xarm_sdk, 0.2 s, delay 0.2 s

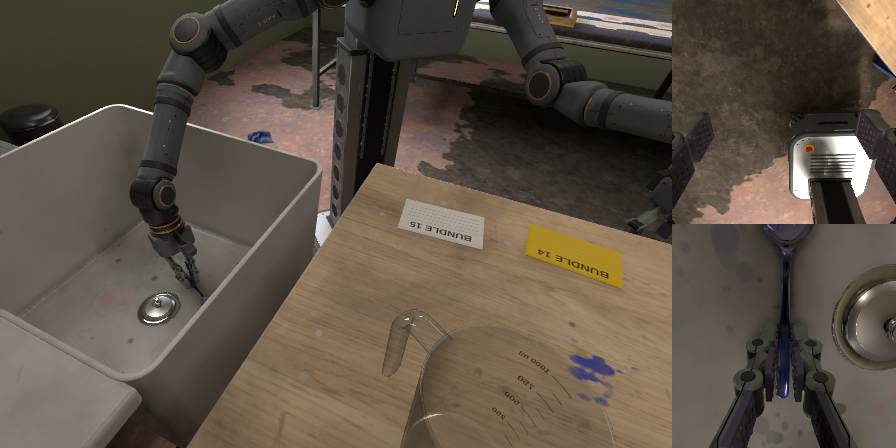R 262 -618 23, 17 7 -98, 39 -92 0, 9. L 640 216 239, 0 0 -100, 0 -100 0, 106. Camera 883 -523 717, -67 29 -68, 36 93 5
right.set_servo_cartesian([262.4, -617.9, 23.2, 179.9, -10.8, 22.8])
right.set_gripper_position(73)
left.set_servo_cartesian([640.4, 216.0, 239.2, -179.9, 0.1, -0.1])
left.set_gripper_position(850)

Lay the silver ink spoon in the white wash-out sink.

right.set_servo_cartesian([262.5, -617.9, 22.6, 180.0, -10.7, 22.7])
right.set_gripper_position(283)
left.set_servo_cartesian([640.7, 216.0, 239.2, -179.9, 0.1, 0.0])
